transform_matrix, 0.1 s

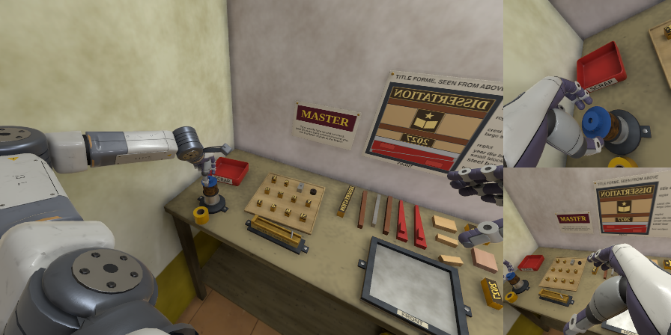R 459 -2 415, -13 73 -67, 97 23 6, 96, tips 15 -12 123, 21 106 124, 4 106 125, -13 107 122, -28 104 102. L 461 595 136, 0 0 -100, -77 -64 0, 53, tips 15 -13 124, 24 -81 126, 6 -81 126, -10 -40 66, -21 -39 59. Camera 113 60 627, 59 55 -59, 68 -73 0
right matrix: -0.201 0.971 -0.130 0.459 0.646 0.231 0.727 -0.002 0.736 0.062 -0.674 0.415; gripper: 0.096; thumb: 0.015 -0.012 0.123; index: 0.021 0.106 0.124; middle: 0.004 0.106 0.125; ring: -0.013 0.107 0.122; little: -0.028 0.104 0.102
left matrix: 0.643 -0.766 0.000 0.461 -0.766 -0.643 0.000 0.595 0.000 0.000 -1.000 0.136; gripper: 0.053; thumb: 0.015 -0.013 0.124; index: 0.024 -0.081 0.126; middle: 0.006 -0.081 0.126; ring: -0.010 -0.040 0.066; little: -0.021 -0.039 0.059

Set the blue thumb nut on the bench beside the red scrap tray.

right matrix: -0.201 0.971 -0.130 0.459 0.646 0.231 0.727 -0.002 0.736 0.062 -0.674 0.414
left matrix: 0.643 -0.766 -0.001 0.461 -0.766 -0.643 0.000 0.594 -0.001 0.001 -1.000 0.134; gripper: 0.046; thumb: 0.015 -0.017 0.124; index: 0.024 -0.076 0.126; middle: 0.006 -0.076 0.126
